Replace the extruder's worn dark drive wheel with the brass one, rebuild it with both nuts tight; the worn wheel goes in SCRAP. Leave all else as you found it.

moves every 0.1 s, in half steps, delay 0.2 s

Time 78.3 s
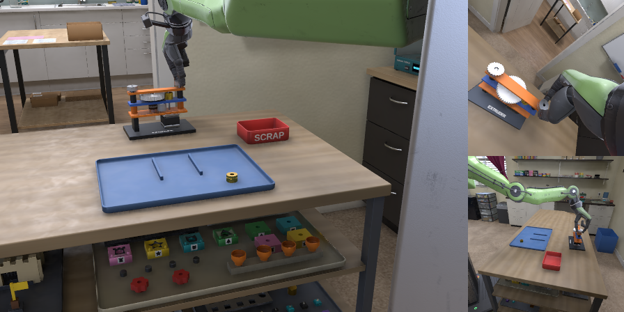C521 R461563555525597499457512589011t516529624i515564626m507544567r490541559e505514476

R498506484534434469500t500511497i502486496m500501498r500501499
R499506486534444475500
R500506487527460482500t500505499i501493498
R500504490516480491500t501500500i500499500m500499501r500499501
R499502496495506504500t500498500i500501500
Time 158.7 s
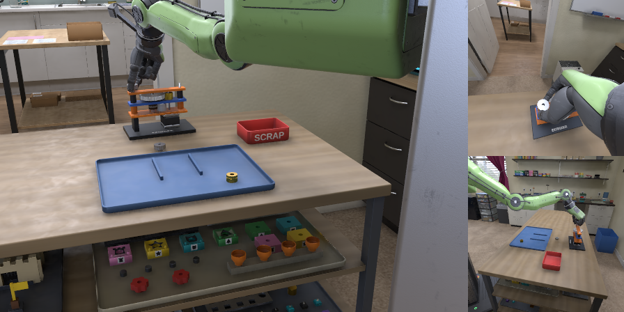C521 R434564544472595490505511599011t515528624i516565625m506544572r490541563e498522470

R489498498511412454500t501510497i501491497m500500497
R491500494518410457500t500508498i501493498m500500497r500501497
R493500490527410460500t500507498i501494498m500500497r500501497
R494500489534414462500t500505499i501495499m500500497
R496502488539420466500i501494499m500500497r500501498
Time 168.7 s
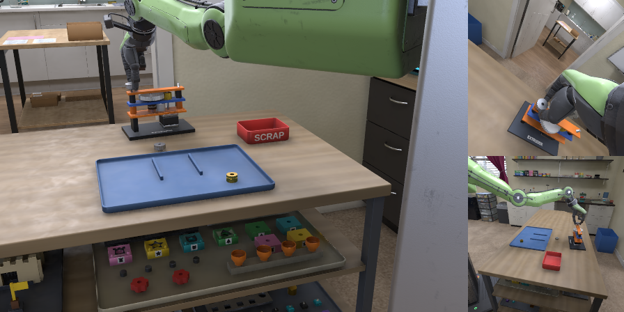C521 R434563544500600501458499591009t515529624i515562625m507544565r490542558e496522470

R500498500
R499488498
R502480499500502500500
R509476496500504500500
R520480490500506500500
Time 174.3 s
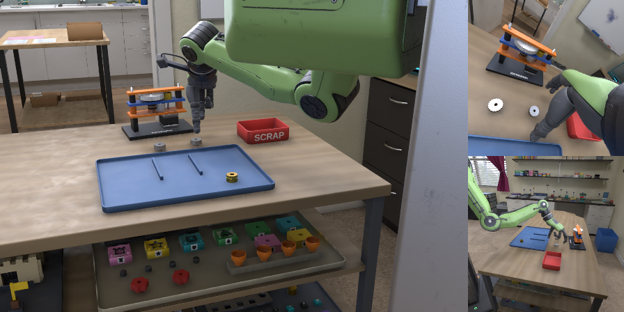C521 R474581524500600500495500600096t515488623i523605624m506603625r490540566e537548459

hold
R500496500t500510502i500490502m500495500
R498488501500502500500t500517502i500483502m500488500
R492476506t500516501i500485501m500488500
R480462517499498498500t500511500i500489500m500488500
R469450528500494497500t500510500i500490500m500488500
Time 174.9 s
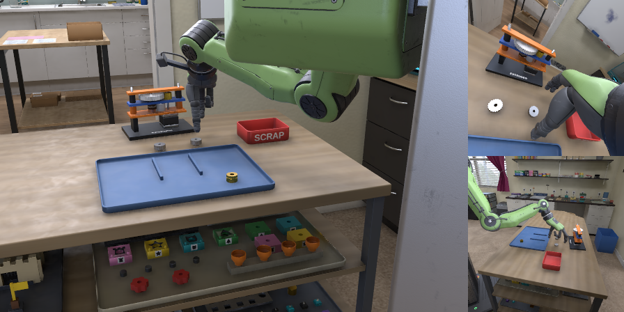C521 R474579525499600500496500600081t515500625i523593626m506598625r490540566e536547459

R459440538500492497500t500514500i500489500m500488500
R452436543500488497500t500513500i500489500m500488500
R448444547500484497500t500510500i500489500m500488500
R444458549500480497500t500502500i500494500m500490500
R441470554500476497500t500502500i500496500m500495500
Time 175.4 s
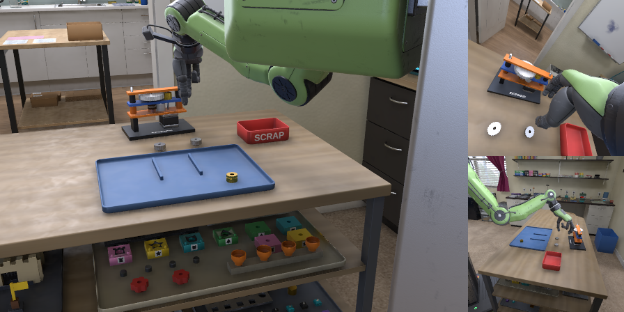C521 R464564534502600500488500599045t515518625i523577626m506579625r490540566e520538467

R442480553502476496500t500501499i500498499m500499499
R452490543502480499500t500507499i500495499m500498499r500500499
R465498534502486499500t500502500i500499500m500498500r500500501
R480508520502490499500t500506499i500497500m500496500r500500499
R489512508t500498500i500502500m500500501r500500501
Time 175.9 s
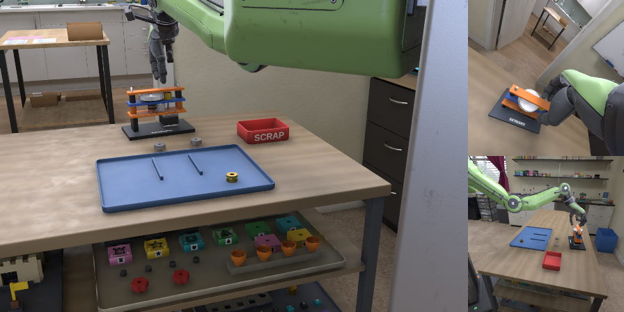C521 R450558547505600501470500595034t515522624i523570625m506572625r490540566e506527472

R497510502501498502500
hold
hold
hold
R500500500500500500500
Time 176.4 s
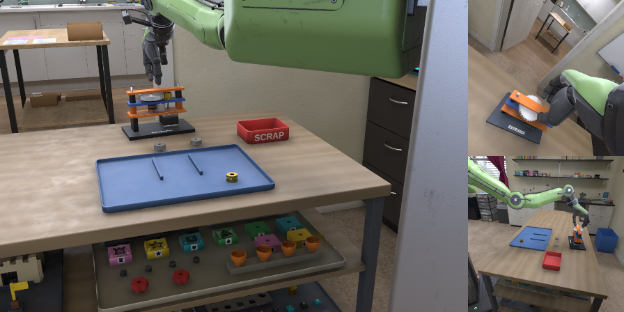C521 R447560549505600502465500594033t515523624i523570625m506571626r490540566e503524472

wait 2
R499500498500498497500
R499502498500494497500
R497508500502494496500
R498514501502494496500
R498522501500496497500
R500528500t500503501i500497501m500495500
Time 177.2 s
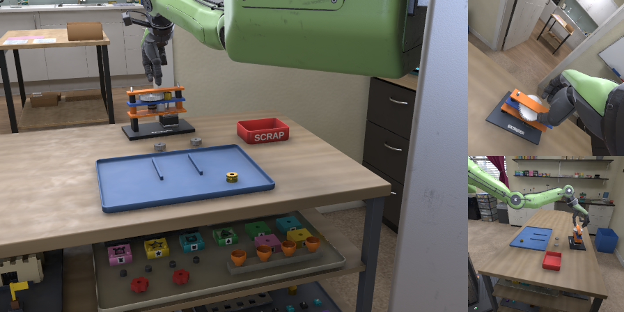C521 R447561550507600503462500592033t515523624i523570625m506571626r490540566e503524472

R500524500500498500500t500504501m500494500
R500516500t500505500i500495500
Rt500506500i500493500m500494500
Rt500506500m500494500
Ri500494500m500494500
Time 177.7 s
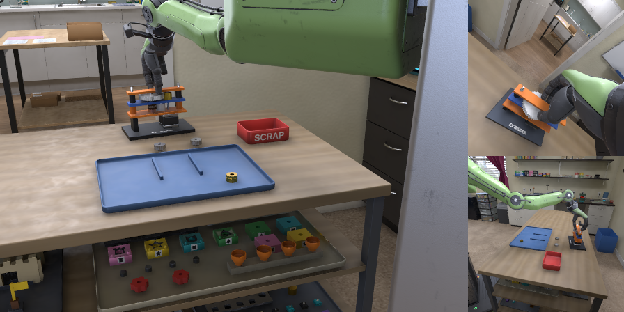C521 R447567550508600503460500592026t515526625i523568626m506566626r490540566e503524472

Rt500500499i500493499m500499499
Rt500506498i500497499m500497498r500500499
Rt501511497i499496498m500495497r500500497
R500494497t501515496i499494497m500493497
R500482497i499494498r500500497
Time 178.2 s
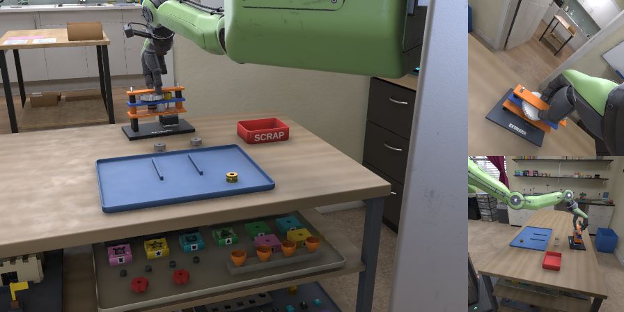C521 R447567550508600503460500592019t515528625i524562626m507562626r490540566e503524472

R500470500502500499500t501512497i499493498r500500497
R502464499
R502462496r500500497
R504464492500502500500
R510476480500506500500r500501497
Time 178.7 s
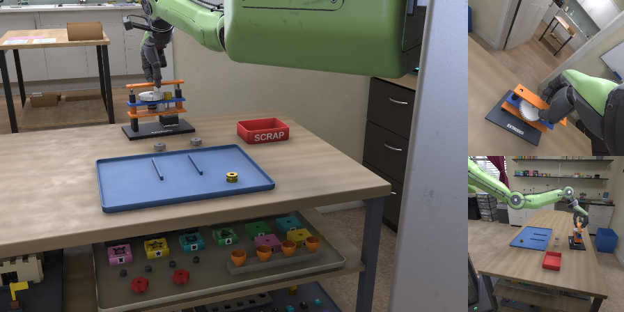C521 R447561550508600504460500592018t515530624i524562625m507562625r490540561e503524472

R520494463500508500500
R531514442500508500500
R539530428499508498500m499493498r500501498
R540546427497506500500
R536556431498504501500
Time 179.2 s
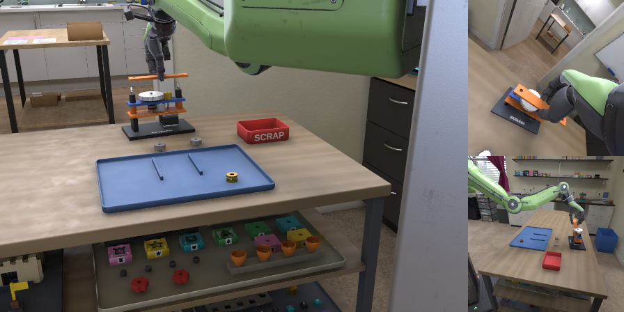C521 R451558542508600504464499593018t515529624i524562625m507562625r490541558e509531470

R534566432498500501500
R532572436500496500500
R522572456500494500500
R510570477499492498500
R501564492499492498500
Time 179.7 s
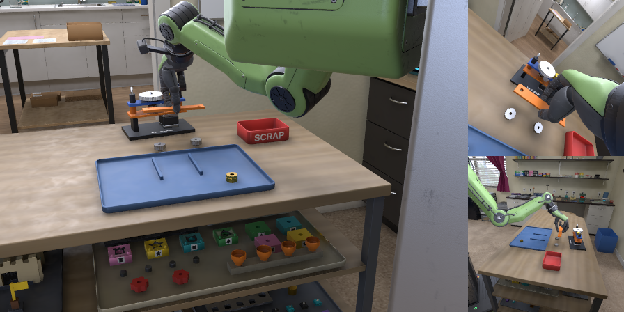C521 R463576521508600504465499594018t515529624i524562625m506562626r490542556e528548457

R498554497500494500500t501510498i499496499m500495498r500501499
R499536498500496500500t500503499i500498499m500498499r500501500
R500520500t500499500i500501500m500501500r500499500
R500508500500498500500t500498500i500502500m500502500r500499501
Rt500497500i500504500m500504500
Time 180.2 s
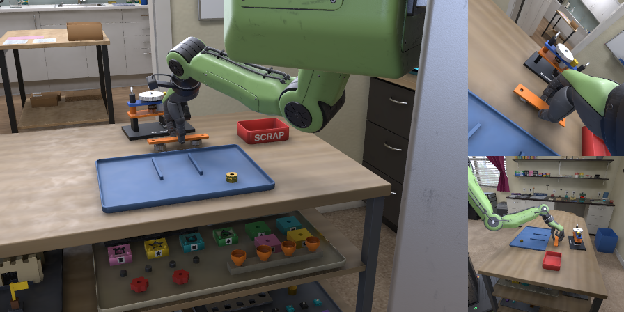C521 R463589520508600503460500592018t515529625i524562625m507562626r490543556e530551453

Rt500496500i500505500m500504500
Rt500496500i500505500m500506500r500499504
Rt500498500r500499505
Ri500502500r500499506
Rr500499505
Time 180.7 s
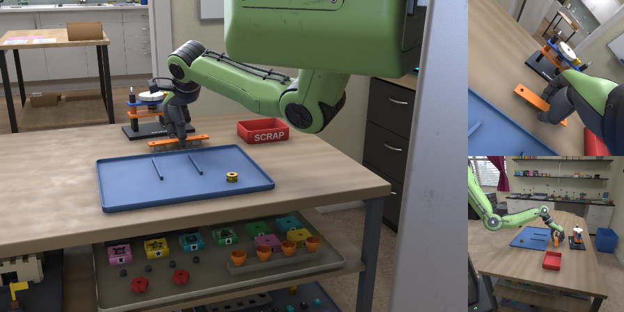C521 R463590520508600503460500591030t515524625i524568625m507568626r490541559e530551453

Rt500501500m500500499r500499504
R500496500
R500486500500502500500
R498474501500504500500
R495454506500506500500
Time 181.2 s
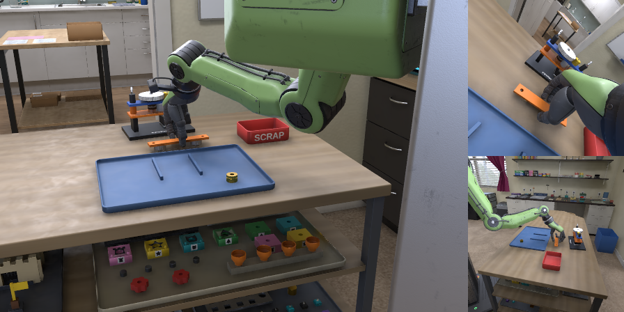C521 R463590520508600503460500591031t515524625i524570625m507570625r490540565e530551453

R488438517500510503500t500496500i500504500m500504500
R476430535500512503500t500488500i500512500m500512500
R467426552498512504500t500480500i500520500m500520500
R460430563498510504500t500483500
R458434567499506506500
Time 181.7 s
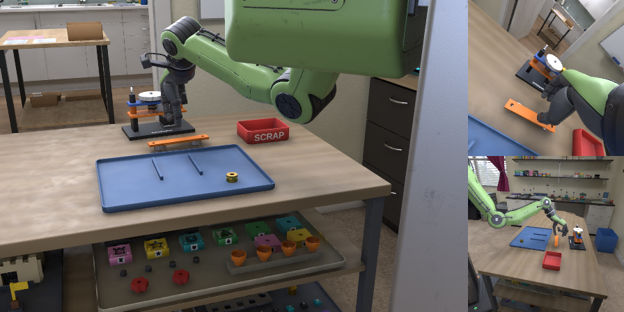C521 R460577524507600503466500594039t515520625i524574625m507574625r490540565e525547458

R459442566499502506500
R462454563499500506500i500501500
R466472555
R472486546501498504500
R482502529
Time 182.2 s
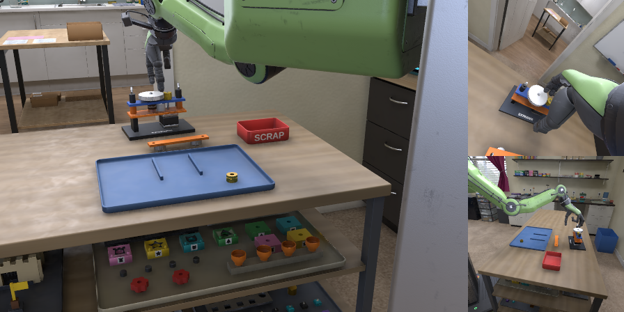C521 R449560541502600500471500596072t515503625i524590625m507590625r490540565e508531469

R491512514501498502500
R498510504
hold
hold
hold
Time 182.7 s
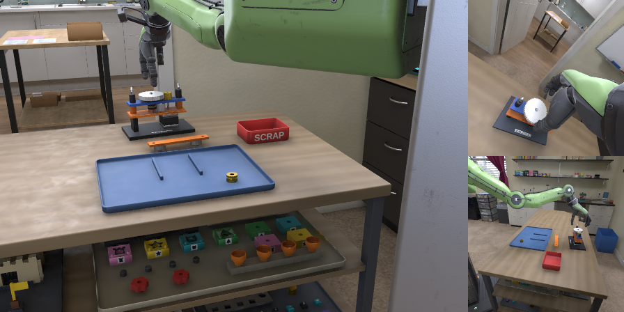C521 R444560548500600500470500595072t515503625i524590625m507590625r490540565e502524472

R500500500
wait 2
R500510500
R498522501
R500536500
R500540500500498500500t500503500i500496500m500496501
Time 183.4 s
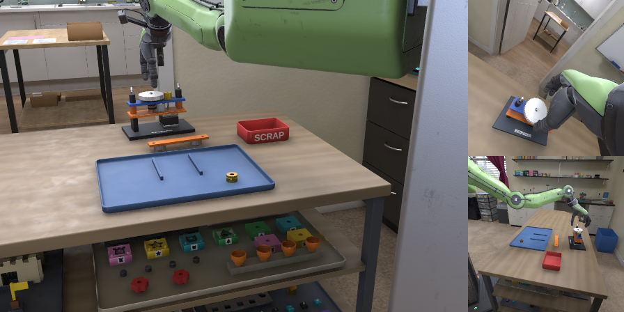C521 R444562549500600500470500595072t515503625i524590625m507590625r490540565e502524472

R499532498i500495500m500495501
R499520498t500503500m500495500
Rt500503500i500495500m500495500
R500502500t500503500i500495500m500495500
Rt500503500i500495500m500495500
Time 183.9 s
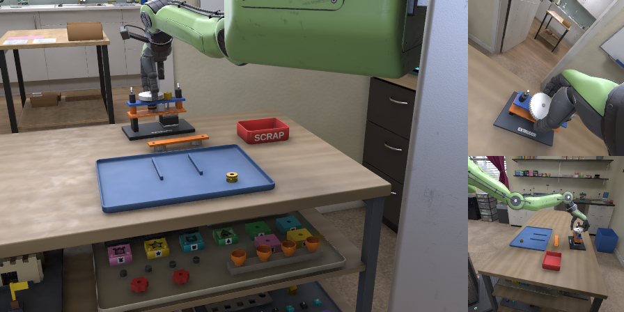C521 R444570549500600500469500595064t515506625i524585625m507585625r490540565e502525471

Rt500503500i500495500m500495500
Rt500503500i500500499m500494500
Rt500501500i500499500m500499500
Rt500506500i500497500m500498499r500501499
R499498498t500511499i499494500m499496498r500500497
R499490498m499494498
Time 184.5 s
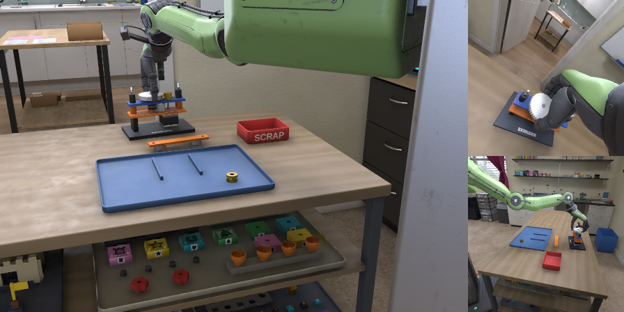C521 R444570549500600500469500595058t515508625i524582625m507580626r490540565e502525471

R499480498t500512499i499493499m500493498r500500497
R500470500500502500500m500493499r500500497
R502462499
R500458497r500501497
R497460492
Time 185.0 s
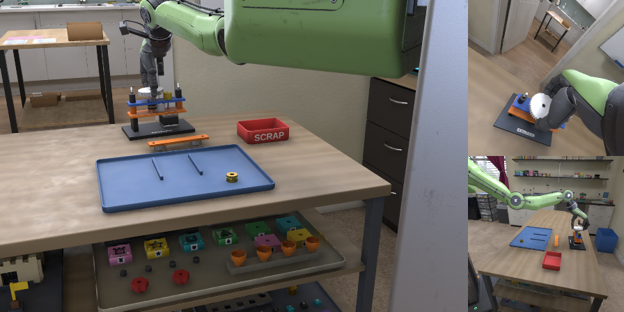C521 R444565549500600500469500595055t515509624i524580625m506579625r490540561e502524471

R488474471500496500500
R479492448500492500500r500501498
R472510429499486498500
R465518416499482498500
R462524413500478500500r500501499
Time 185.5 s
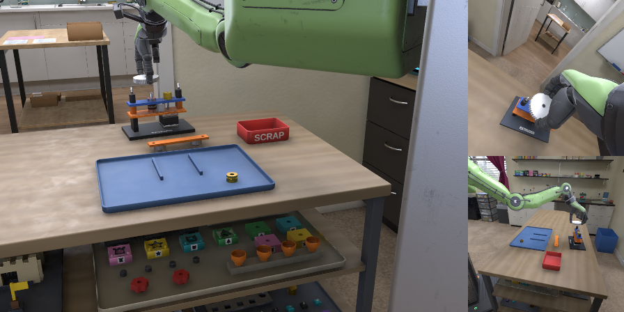C521 R442558542500600500467500594055t515509624i524580625m506579625r490541558e502527469

R464530415500478500500
R467548422498478501500
R470566433500478500500
R474570445500480500500
R479566456500484500500
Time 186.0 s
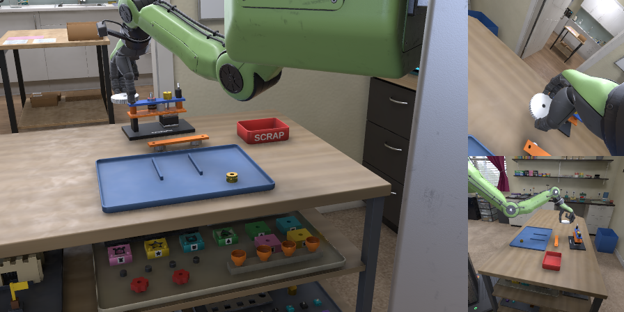C521 R433566520500600500449500586055t515509624i524580625m506579625r490543556e503539458

R488564474500490500500
R496562491
R500556500500498500500
R500546500500498500500t500509500i500495500m500495500
R499530498t500503500i500498500m500498500
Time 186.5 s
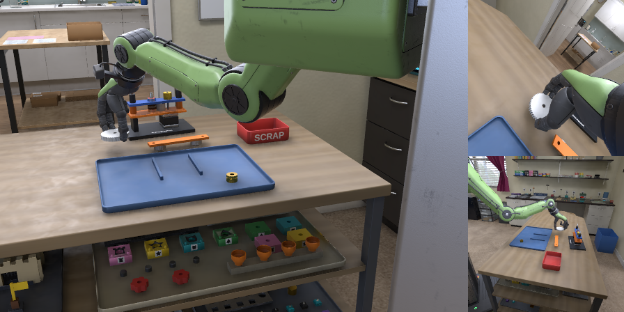C521 R429585511500600500438500579055t515509624i524580625m506579625r490543556e504546450

R499518498t500499500i500501500m500501500
Rt500498500i500502500m500502500
Rt500497500i500504500m500504500
Rt500497500i500504500m500504500
Rm500504500
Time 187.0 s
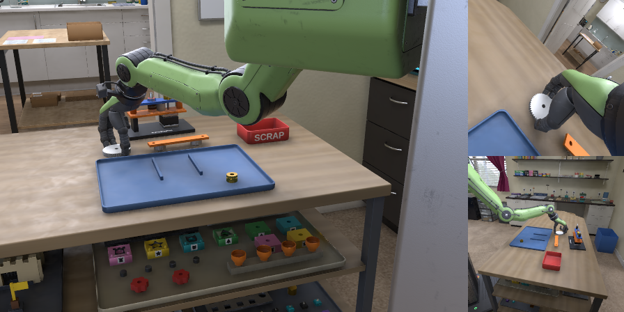C521 R429592511500600500437500578059t514507624i524582625m506580625r490543556e504546449

Rt500501500m500503500
Rt500501500m500503500
hold
hold
R500490500
R500476500
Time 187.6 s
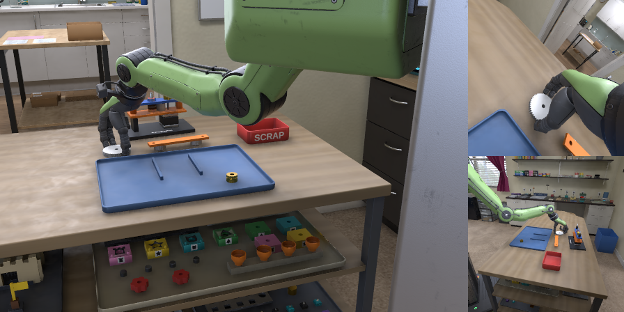C521 R429592511500600500437500578064t514506624i524585625m506585625r490543556e504546449

R500456500500502500500i500501500m500502500r500499503
R500442500t500501500i500502500r500499505
R501436504500504500500m500501500r500499505
R506438511500506500500t501504500i500495500m500496500r500498507
R517438530500514500500t501512500i500487500m500488500
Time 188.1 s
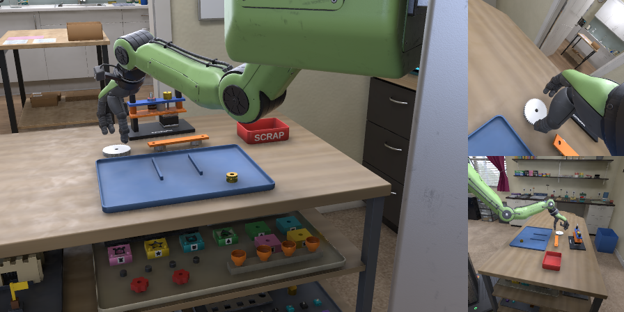C521 R429580511500600500439500579066t514506624i524586625m506587625r490542561e504545450

R530436550500520500500m500488500
R536432561500524500500t500511500i500488500m500488500r500500501
R539438566499526498500t500510500i500495500m500495500
R545458574499526498500t500502500i500496500m500495500
R551482582500528500500t500503500
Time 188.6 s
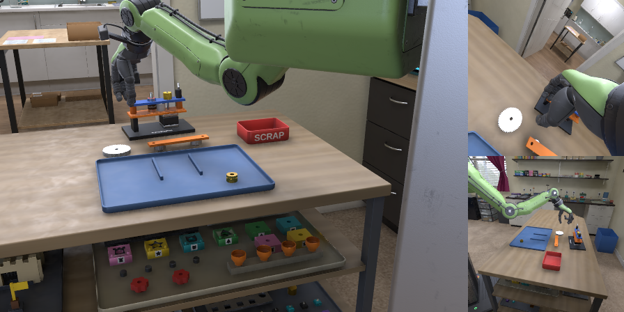C521 R437563524500600500455500589036t515520625i524571625m506572625r490540566e504538460

R554488585500526500500m500499500
R552482586502524499500t500507498i499497499m500497499r500500498
R546486575500520500500t500502500i500499500m500499500r500501500
R540494563501516502500t500505499i500498500m500497499r500500499
R528504541503510500500t500500501i500501500m501500500r500500501
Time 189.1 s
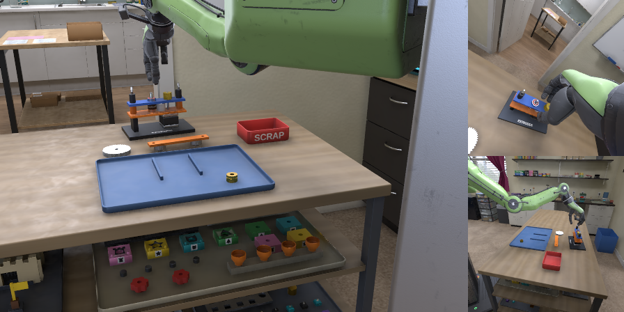C521 R450558547500600499477501597027t515526624i523568625m506568625r490540565e506527472

R517512522t500499500i500501500m500501500
R506510508
hold
R502500499500500500500
hold
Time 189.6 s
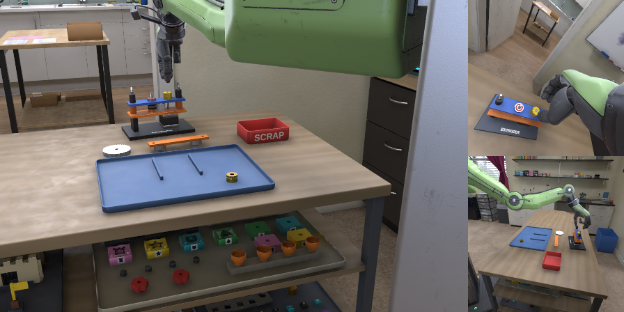C521 R454560553500600500482500598029t515525624i524569625m506569625r490540566e507524474

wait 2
R500512500
R502526499
R500540497500498500500
R499548498500496500500t500503500i500497500m500497500
R499538498t500504500i500496500m500496500
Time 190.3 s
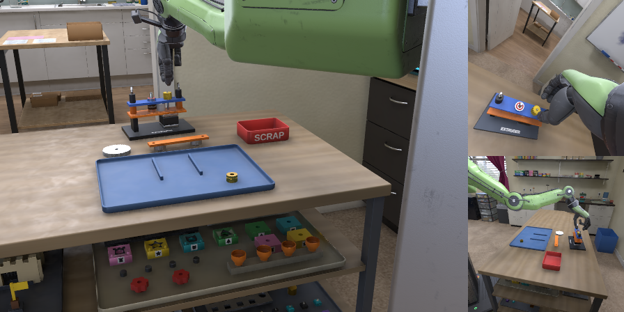C521 R454563553500600500481500598029t515525624i524569625m506569625r490540566e508525473

R500522500
R500510500t500503500i500496500m500496500
Rt500503500i500496500m500496500
Ri500496500m500496500
Rt500503500i500496500m500496500
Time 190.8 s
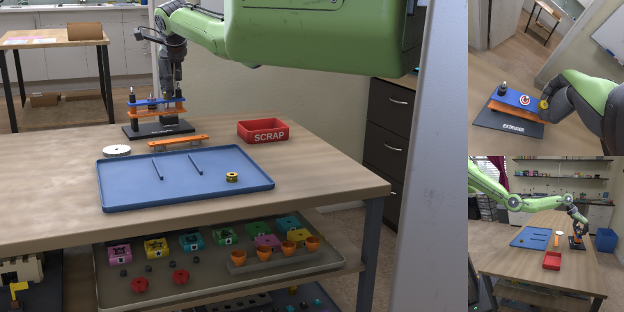C521 R454571553500600500480500598020t515529624i524564625m506564625r490540566e507527472

Rt500498500i500501500m500496500
R500498500m500496500
R500490500m500496500
R500480500m500496500
R500474500500502500500t500502500i500499500m501500500
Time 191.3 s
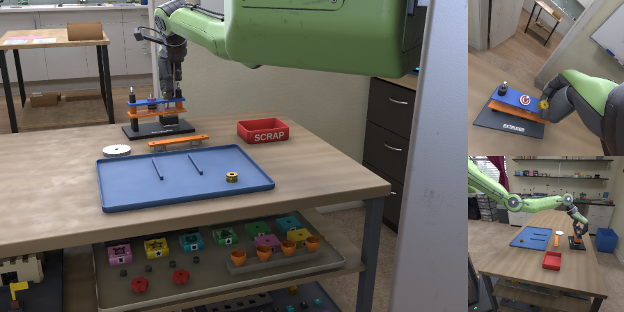C521 R454571553500600500480500598017t515529624i524563625m506558625r490540566e508527472

R499468498t500506499i500497499m500499499r500500499
R499460498500502500500t501511498i499495499m500497498r500500497
R502456499t501511497i499495499m499496498
R508462494500504500500t500499501i500499501m500498501r500500501
R516474488500508500500t499498502i501498501m500498502r500500503
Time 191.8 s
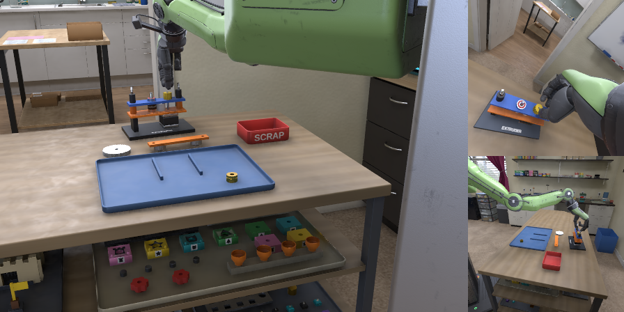C521 R454563553500600500481500598009t515534623i524560625m506555624r490540565e508525473

R532494476499514498500t499498502i501498501
R548512464499518498500t500503501i500495500m500497500
R561530454500522500500t500505500i500495500
R567542450500524500500t500505500i500494500
R569552448500524500500t500505500
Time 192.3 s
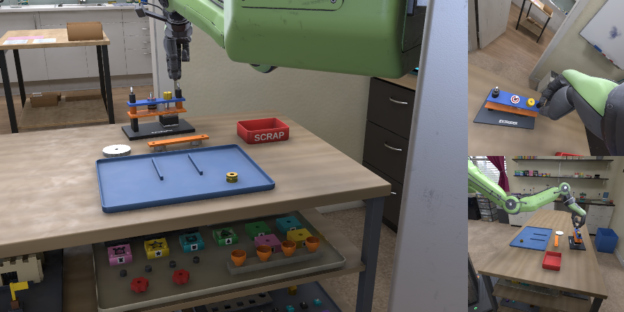C521 R461559548500600500491500600003t515536624i524556626m506552625r490540566e514530473

R564558449500522500500t500504499i499498499m500498499r500500499
R561562452499520498500t500509497i499496498m500496498r500500497
R556566455497516500500t500507497
R542566469t500504498i500498499m500498499r500500497
R526564481500498500500t500503499r500500497
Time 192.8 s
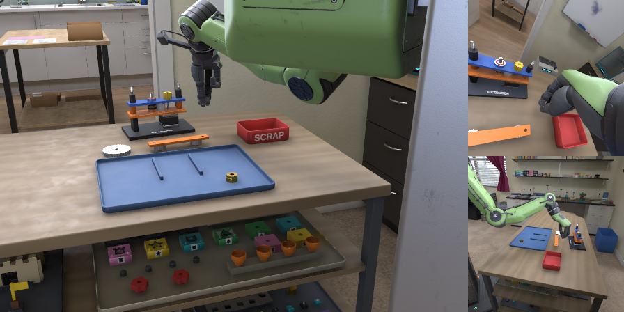C521 R479573534500600500513500599000t515542624i524551625m506550625r490540565e534542465

R513558490499492498500
R502548496499490498500r500501498
R497532500500492500500t500499500i500502501m500503500r500500501
R499518498500494500500t500491500i500510501m500511500r500500503
R499508498t500486500i501515500m500516500r500499505
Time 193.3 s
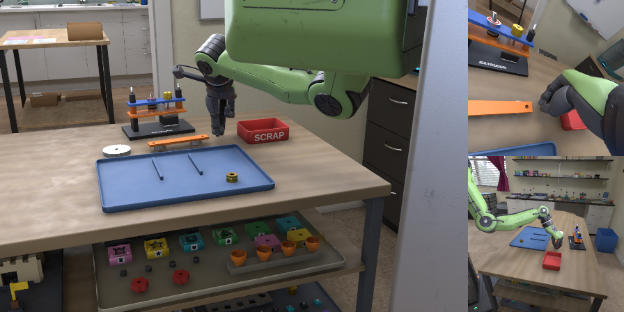C521 R486590529500600500510500599000t515542624i524551625m506550625r490541561e543547459

R500502500t500487500i500513499
hold
Ri499503500
hold
hold
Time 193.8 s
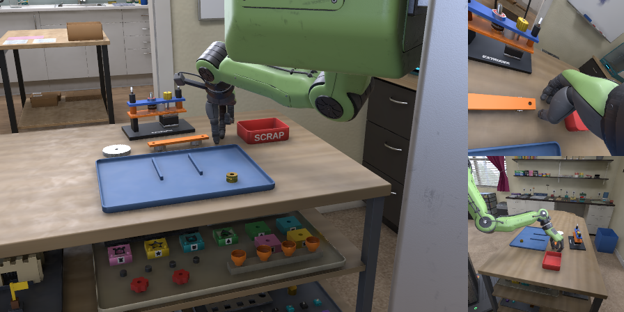C521 R486592529500600500509500600024t515527624i524566625m507566625r490540566e543547459

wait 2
R500486500500504500500
R500470500500508500500
R494450502500510500500
R489436508500510500500t500498500i500502500m500502500
R468428524500502500500
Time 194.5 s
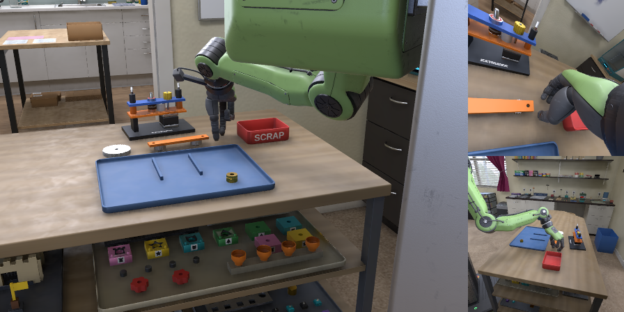C521 R486587529500600500513500599025t515527624i524567625m506567625r490540566e542546460

R447426540500490500500
R436430548500482500500
R430434553500478500500
R428440554500476500500
R428446554500474500500
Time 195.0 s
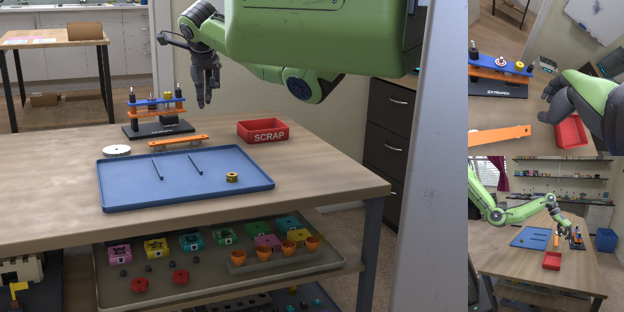C521 R475570537500600500509500600029t515525624i524569625m507568625r490540566e530540467

R433464550501474502500
R442480543501478502500
R463500528501484502500
R481512514503490500500
R494512505
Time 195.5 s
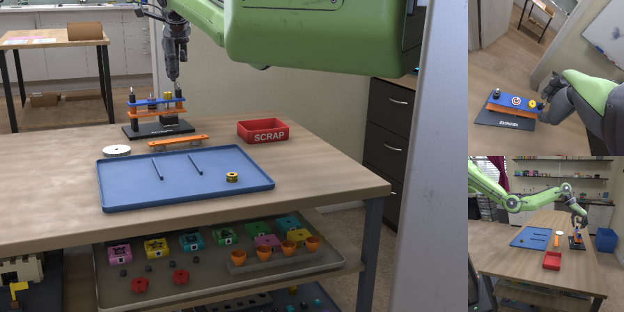C521 R455558551500600499484501599029t515525624i524569625m507569625r490540566e508524474

hold
hold
hold
hold
R500512500
R500528500498500501500
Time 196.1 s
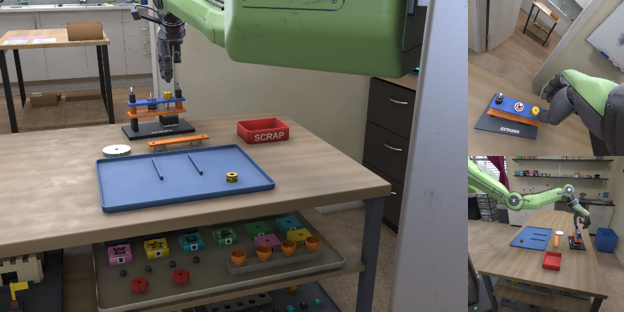C521 R454559553500600500481500598029t515525624i524569625m507569625r490540566e507524474

R499542498
R499548498500498500500t500504500i500497500m500496500
R500538500500496500500i500496500
R500522500t500504500i500496500m500495500
R500510500t500503500i500496500m500495500
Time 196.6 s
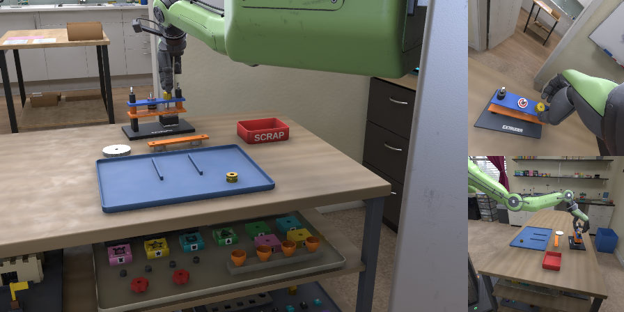C521 R454568553500600500481500598028t515526624i524568625m507568625r490540566e507526473

Rt500503500i500496500m500495500
Rt500503500i500496500m500495500
Rt500503500i500495500m500495500
Rt500499500i500501500m500495500
Rt500502500i500499500m500499500
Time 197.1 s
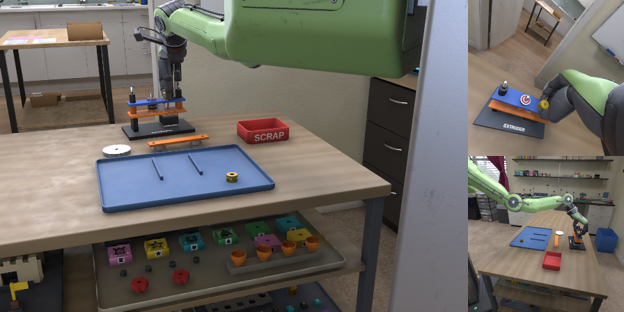C521 R454571553500600500480500598016t515530624i524562625m507560625r490540566e507526472

Rt500507498i499497498m500499498r500501499
Rt500509498i499495499m499498498r500500497
Rt500507498i499497499
Rt501507498i499496499r500500497
R500498500r500500497
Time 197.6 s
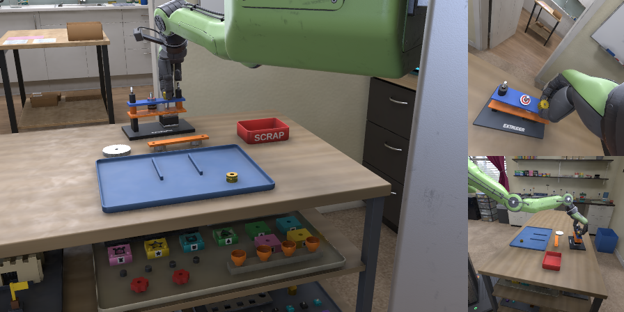C521 R454571553500600500480500598013t515532624i524561625m506558625r490540564e507526472

R500490500t501508498i499495499m500497499
R500480500500502500500r500500497
R500472500
R500468500i499494498r500501497
R499462498500502500500t501508498m500497499
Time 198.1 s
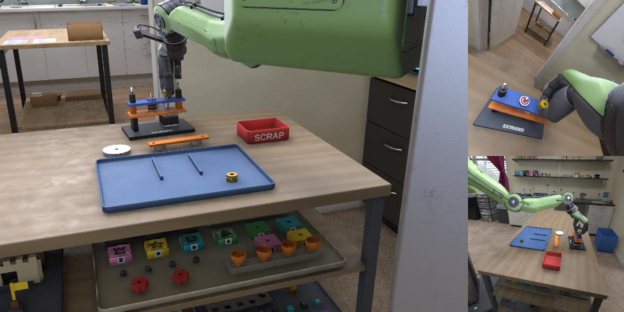C521 R454568553500600500480500598013t515532624i523562626m506558625r490540559e507526473

R500458497r500501498
R506462495500504500500t501509498r500501499
R516474488500508500500r500501499
R534494475500514500500r500501499
R550510463500518500500t502510497r500501499
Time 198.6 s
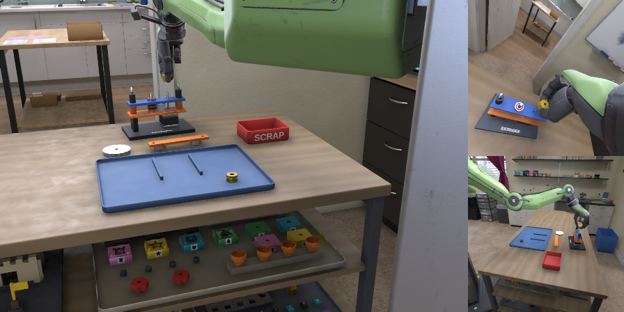C521 R455558552500600500483500599012t515532624i523561625m506557625r490542557e509525474

R561528454499522498500i499493498m500496499
R567542450499524498500
R567552450500524500500m500496498
R564558449500524500500t501510497
R562564453499520498500
